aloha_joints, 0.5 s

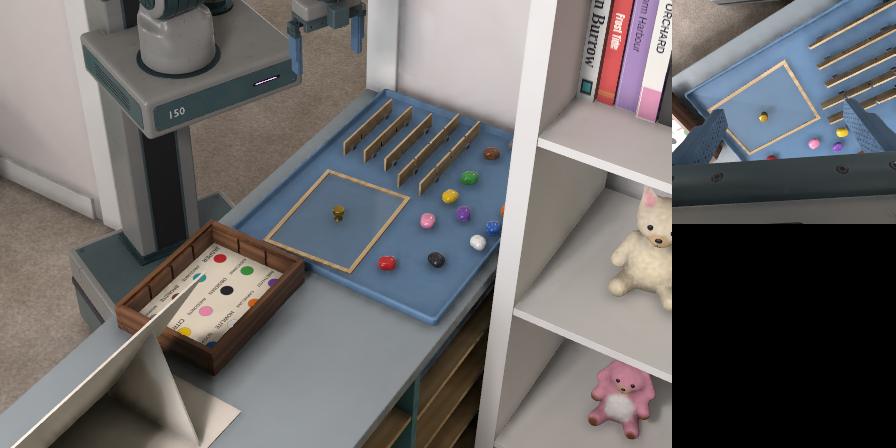R joints -7 5 11 118 -1 57 18, 427 110 257, 0 0 -100, 0 100 0, 110. Torso joints 493. Base. Camera 1802 -786 1291, -63 42 -65, 55 83 0
[-0.115, 0.082, 0.185, 2.064, -0.018, 0.996, 0.309, 1.00, 0.493, 0.000, 0.000, 0.000]

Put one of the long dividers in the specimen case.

[-0.116, 0.083, 0.186, 2.063, -0.019, 0.997, 0.311, 1.00, 0.493, 0.034, 0.005, 0.277]
